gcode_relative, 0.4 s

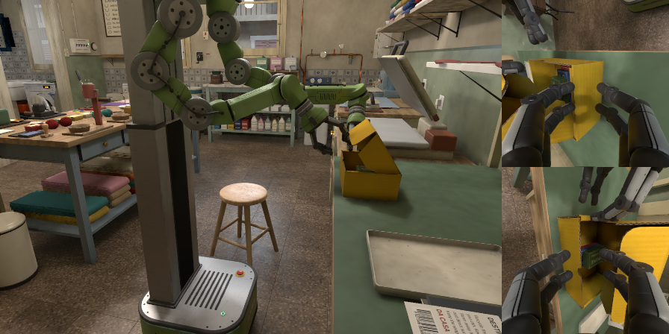R 527 -11 941, 69 3 -73, 73 3 69, 42, tips 18 -29 147, 18 29 147, -18 37 147, -18 -29 147. L 598 83 897, 0 -69 -72, 2 72 -69, 32, tips 19 24 147, 18 -24 147, -18 -24 147, -18 24 147. Base. Camera 494 -1072 1218, -23 92 -33, 97 24 0

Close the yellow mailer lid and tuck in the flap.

T1 G91 G1 X-19.0 Y-0.3 Z31.4 A0.1 B2.1 C0.0 S42.4
T1 M100 (middle) 0.0 -2.4 -0.2
T2 G91 G1 X0.0 Y0.0 Z0.0 A0.0 B0.0 C0.0 S17.4
